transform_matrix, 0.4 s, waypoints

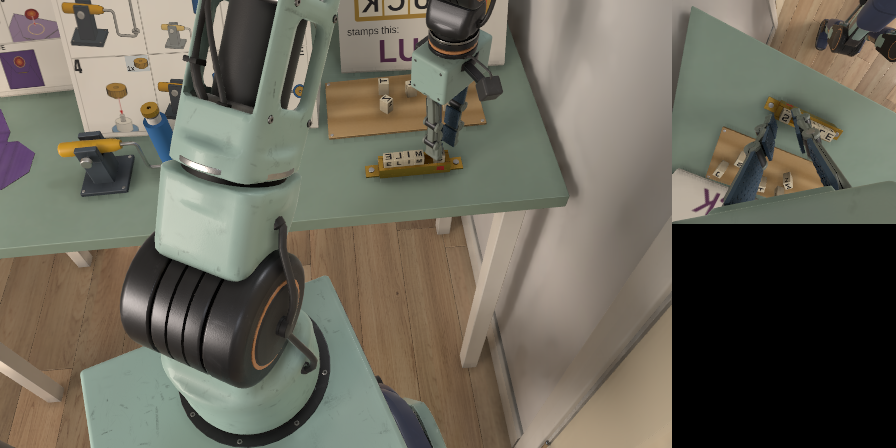R 324 -371 882, 0 0 -100, -37 93 0, 26. Base. Camera -209 -38 1560, 55 -15 -82, -37 -92 -8
matrix: -0.927 -0.375 0.002 0.324 -0.375 0.927 0.001 -0.371 -0.003 0.000 -1.000 0.882; gripper: 0.026
base: 0.000 0.000 0.000

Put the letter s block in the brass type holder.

matrix: -0.422 -0.907 0.006 0.323 -0.907 0.422 -0.004 -0.375 0.001 -0.007 -1.000 0.879
